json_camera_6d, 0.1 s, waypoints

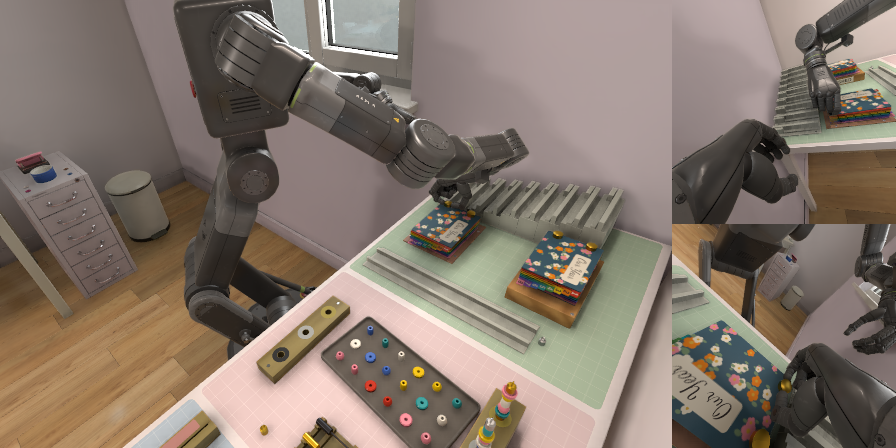R 299 -47 1029, 2 78 63, -82 -34 45, 7, tips 17 30 106, 18 61 107, 7 43 73, -10 40 65, -21 39 58. L 207 -229 1157, 11 96 26, -92 0 39, 31, tips 15 -24 124, 21 -70 125, 4 -69 125, -12 -70 122, -28 -72 109. Base. Camera 644, -7 -79 -60
{"right": {"position": [0.299, -0.047, 1.029], "rotation": [-0.566, 0.530, -0.632, -0.824, -0.341, 0.452], "gripper": 0.007, "thumb": [0.017, 0.030, 0.106], "index": [0.018, 0.061, 0.107], "middle": [0.007, 0.043, 0.073], "ring": [-0.010, 0.040, 0.065], "little": [-0.021, 0.039, 0.058]}, "left": {"position": [0.207, -0.229, 1.157], "rotation": [-0.375, 0.284, -0.883, -0.920, 0.004, 0.392], "gripper": 0.031, "thumb": [0.015, -0.024, 0.124], "index": [0.021, -0.070, 0.125], "middle": [0.004, -0.069, 0.125], "ring": [-0.012, -0.070, 0.122], "little": [-0.028, -0.072, 0.109]}, "base": [0.000, 0.000, 0.000]}

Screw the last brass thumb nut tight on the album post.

{"right": {"position": [0.300, -0.046, 1.029], "rotation": [-0.801, 0.404, -0.442, -0.598, -0.496, 0.630], "gripper": 0.000, "thumb": [0.018, 0.035, 0.103], "index": [0.019, 0.054, 0.105], "middle": [0.007, 0.043, 0.069], "ring": [-0.010, 0.040, 0.061], "little": [-0.020, 0.039, 0.056]}, "left": {"position": [0.208, -0.228, 1.157], "rotation": [-0.363, 0.282, -0.888, -0.925, 0.008, 0.380], "gripper": 0.030, "thumb": [0.015, -0.024, 0.124], "index": [0.021, -0.070, 0.125], "middle": [0.004, -0.070, 0.125], "ring": [-0.012, -0.070, 0.122], "little": [-0.028, -0.072, 0.109]}, "base": [0.000, 0.000, 0.000]}
